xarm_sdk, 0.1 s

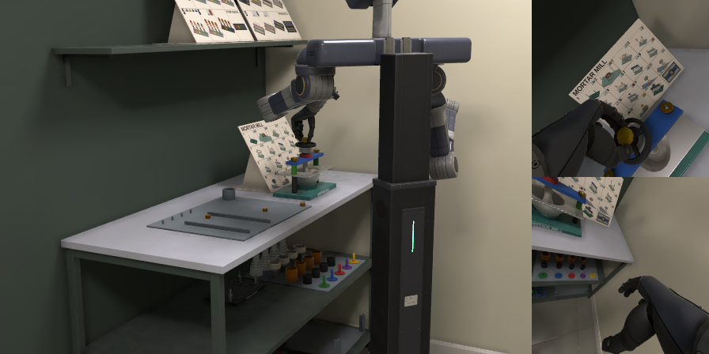R 354 -398 152, 0 0 -100, 100 0 0, 84, tips 15 -3 124, 23 96 125, 7 96 125, -10 40 66, -22 39 60. L 605 3 222, 0 1 -100, -91 -41 0, 24, tips 15 -23 124, 24 -64 125, 6 -61 125, -10 -40 65, -21 -39 59. Base. Camera -1967 1197 644, 91 -36 -20, -37 -93 -1
right.set_servo_cartesian([354.4, -398.1, 151.5, 180.0, 0.0, 89.9])
right.set_gripper_position(743)
right.move_thumb(15.3, -2.5, 124.2)
right.move_index(23.4, 96.5, 125.3)
right.move_middle(6.6, 96.3, 125.2)
right.move_ring(-10.0, 40.4, 65.6)
right.move_little(-21.6, 38.7, 59.7)
left.set_servo_cartesian([604.6, 2.5, 222.2, -179.7, 0.5, -66.1])
left.set_gripper_position(212)
left.move_thumb(15.0, -23.2, 124.1)
left.move_index(23.6, -63.5, 125.4)
left.move_middle(6.1, -60.6, 124.5)
left.move_ring(-9.9, -40.2, 64.6)
left.move_little(-21.2, -39.1, 58.5)
base.move(0.0, 0.0, 0.0)

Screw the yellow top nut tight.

right.set_servo_cartesian([354.5, -398.5, 151.4, 180.0, 0.1, 89.9])
right.set_gripper_position(745)
right.move_thumb(15.1, -3.1, 124.3)
right.move_index(23.4, 97.1, 125.3)
right.move_middle(6.5, 96.1, 125.3)
right.move_ring(-10.1, 40.4, 65.6)
right.move_little(-21.3, 38.6, 59.8)
left.set_servo_cartesian([604.0, 0.5, 221.5, -180.1, 0.1, -92.6])
left.set_gripper_position(61)
left.move_thumb(17.6, -55.3, 112.3)
left.move_index(21.6, -45.4, 118.7)
left.move_middle(5.0, -48.0, 118.1)
left.move_ring(-9.9, -40.2, 61.6)
left.move_little(-20.2, -39.1, 55.5)
base.move(0.1, 0.2, 0.0)
